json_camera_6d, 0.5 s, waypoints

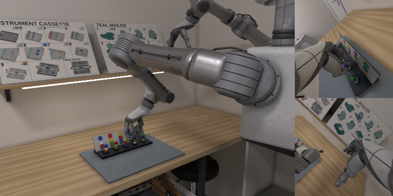R 152 -229 1162, 3 97 23, -73 -14 67, 104, tips 9 -10 133, 25 112 135, 7 113 135, -11 113 131. L -61 178 1147, 3 97 23, 88 -13 45, 19, tips 16 -33 134, 26 -68 135, 6 -69 135, -11 -44 71. Base. Camera 497, -2 -97 -23
{"right": {"position": [0.152, -0.229, 1.162], "rotation": [-0.686, 0.181, -0.705, -0.727, -0.137, 0.672], "gripper": 0.104, "thumb": [0.009, -0.010, 0.133], "index": [0.025, 0.112, 0.135], "middle": [0.007, 0.113, 0.135], "ring": [-0.011, 0.113, 0.131]}, "left": {"position": [-0.061, 0.178, 1.147], "rotation": [-0.469, -0.191, 0.862, 0.883, -0.133, 0.451], "gripper": 0.019, "thumb": [0.016, -0.033, 0.134], "index": [0.026, -0.068, 0.135], "middle": [0.006, -0.069, 0.135], "ring": [-0.011, -0.044, 0.071]}, "base": [0.000, 0.000, 0.000]}

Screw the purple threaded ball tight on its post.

{"right": {"position": [0.153, -0.229, 1.162], "rotation": [-0.686, 0.180, -0.705, -0.728, -0.137, 0.672], "gripper": 0.104, "thumb": [0.009, -0.010, 0.133], "index": [0.025, 0.112, 0.135], "middle": [0.007, 0.113, 0.135], "ring": [-0.011, 0.113, 0.131]}, "left": {"position": [-0.060, 0.178, 1.147], "rotation": [-0.901, -0.072, 0.428, 0.434, -0.208, 0.877], "gripper": 0.019, "thumb": [0.015, -0.033, 0.134], "index": [0.026, -0.068, 0.135], "middle": [0.006, -0.069, 0.135], "ring": [-0.011, -0.044, 0.071]}, "base": [0.000, 0.000, 0.000]}
